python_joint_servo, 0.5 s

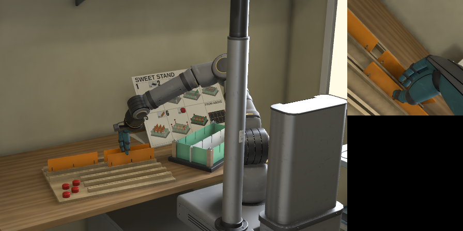R joints -156 -41 -114 107 -86 53 90, 510 188 927, 0 0 -100, 99 -12 0, 18, tips 13 24 105, 17 56 106, 4 54 106. Torso joints 530. Base. Camera -1020 942 1597, 81 -50 -30, -53 -85 0
arm.servo_j([-2.719, -0.709, -1.989, 1.868, -1.494, 0.932, 1.569])
arm.gripper.move(0.018)
arm.move_thumb(0.013, 0.024, 0.105)
arm.move_index(0.017, 0.056, 0.106)
arm.move_middle(0.004, 0.054, 0.106)
torso.move(0.530)
base.move(0.000, 0.000, 0.000)

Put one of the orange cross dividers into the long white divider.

arm.servo_j([-2.730, -0.786, -2.000, 1.884, -1.601, 0.948, 1.638])
arm.gripper.move(0.000)
arm.move_thumb(0.013, 0.033, 0.105)
arm.move_index(0.017, 0.043, 0.106)
arm.move_middle(0.004, 0.043, 0.106)
